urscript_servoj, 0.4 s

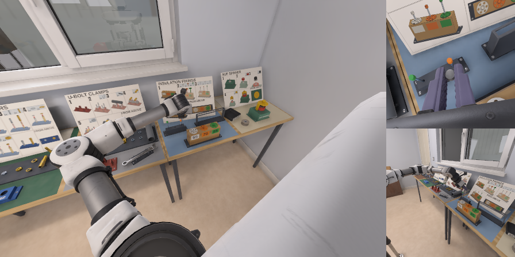R joints -22 92 87 107 126 70 -64, 787 -329 197, 62 -33 -72, -47 -88 0, 12. Torso joints 645. Base. Camera 239 -46 642, 61 -41 -68, -55 -83 0
servoj([-0.3795, 1.6114, 1.5204, 1.8714, 2.1955, 1.2131, -1.1212])
rq_move(228)
set_torso([0.645])
set_base([0.000, 0.000, 0.0000])

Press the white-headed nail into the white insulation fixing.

servoj([-0.3313, 1.6219, 1.5341, 2.0382, 2.2445, 1.3185, -1.2937])
rq_move(254)
set_torso([0.647])
